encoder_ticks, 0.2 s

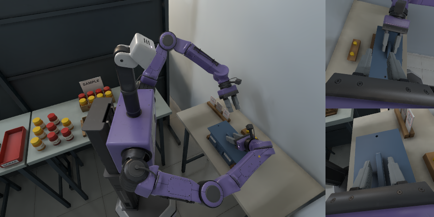R joints 72 13 111 56 90 97 -109, 554 56 108, -34 74 -58, 91 42 0, 38. L joints 155 30 13 104 32 -42 106, 561 154 236, 33 -67 -67, -90 -44 0, 36. Torso joints 737. Base. Camera 202 -537 934, -3 71 -70, 100 1 -3
2866,2198,3309,2683,3074,3150,811,38,3812,2387,2195,3235,2412,1568,3252,36,737,0,0,2048

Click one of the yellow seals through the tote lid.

2873,2200,3311,2687,3074,3154,817,38,3812,2387,2195,3235,2411,1568,3252,36,737,0,0,2048
